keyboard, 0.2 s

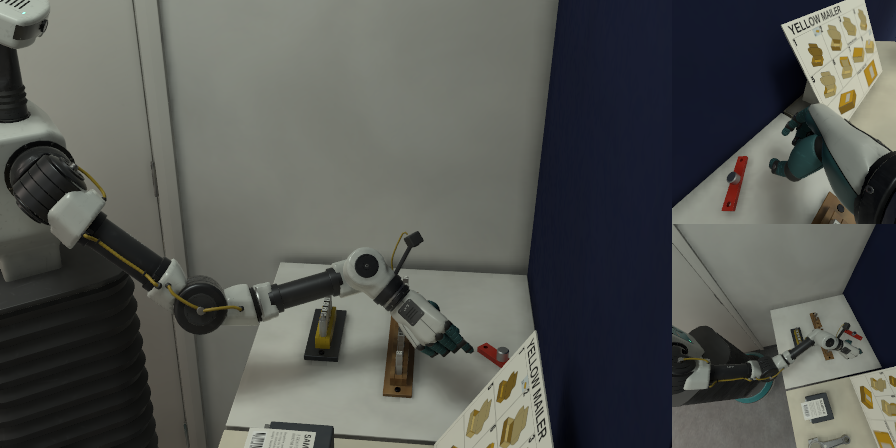R 220 950 1280, 68 69 24, 33 0 -94, 27, tips 15 18 124, 15 76 125, 6 43 74, -10 40 66, -21 39 59. Base. Camera 1081, -1 48 88, 100 1 0

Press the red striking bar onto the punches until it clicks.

> d5 f4 B 32 -21 3.5
